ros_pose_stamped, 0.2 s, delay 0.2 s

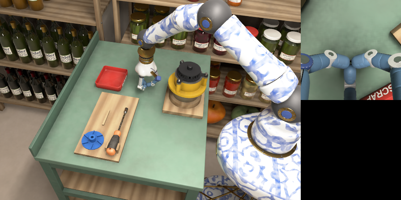R 541 -265 25, 0 0 -100, 97 24 0, 4, tips 0 -11 133, 9 5 132, -9 3 133. Base. Camera 386 595 879, 10 -67 -73, -98 -18 3
pose: {position: {x: 0.5411, y: -0.2651, z: 0.0249}, orientation: {x: -0.616, y: -0.788, z: 0.002, w: 0.001}}
gripper: {position: 0.0043}
thumb: {thumb_x: 0.0000, thumb_y: -0.0108, thumb_z: 0.1329}
index: {index_x: 0.0095, index_y: 0.0046, index_z: 0.1325}
middle: {middle_x: -0.0086, middle_y: 0.0034, middle_z: 0.1330}
base: {forward: 0.0000, left: 0.0000, turn_left: 0.000}

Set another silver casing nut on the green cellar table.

pose: {position: {x: 0.5418, y: -0.2652, z: 0.0006}, orientation: {x: -0.616, y: -0.788, z: 0.000, w: -0.004}}
gripper: {position: 0.0000}
thumb: {thumb_x: 0.0000, thumb_y: -0.0058, thumb_z: 0.1299}
index: {index_x: 0.0055, index_y: 0.0006, index_z: 0.1285}
middle: {middle_x: -0.0026, middle_y: 0.0024, middle_z: 0.1290}
base: {forward: 0.0001, left: 0.0001, turn_left: 0.000}
